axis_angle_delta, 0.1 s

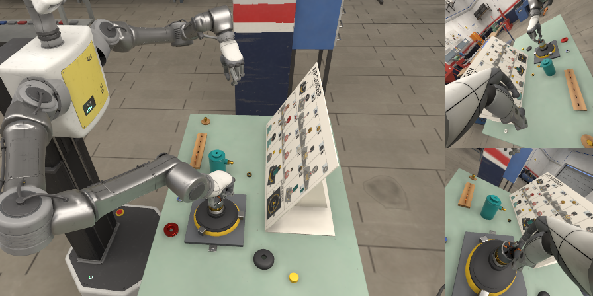R 593 -254 110, 5 9 -99, 53 84 10, 0, tips 18 40 122, 19 60 124, 7 49 68, -11 46 60. L 571 218 234, 0 0 -100, -54 84 0, 14, tips 16 -29 122, 18 -72 124, 7 -47 80, -11 -43 72. Base. Camera 729 -917 910, -13 74 -66, 99 14 -4

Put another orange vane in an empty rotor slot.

right position: 0.0 0.0 1.5; gripper: 0.5; thumb: -0.1 -0.5 0.0; index: -0.1 0.6 0.0; middle: 0.0 -0.1 0.6; ring: 0.0 -0.2 0.5
left position: 0.0 0.0 0.0; rotation: -0.99 -0.17 0.00 0.1; gripper: 1.4; thumb: 0.0 0.0 0.0; index: 0.0 0.0 0.0; middle: 0.0 0.0 0.0; ring: 0.0 0.0 0.0
base: 0.0 0.0 0.0
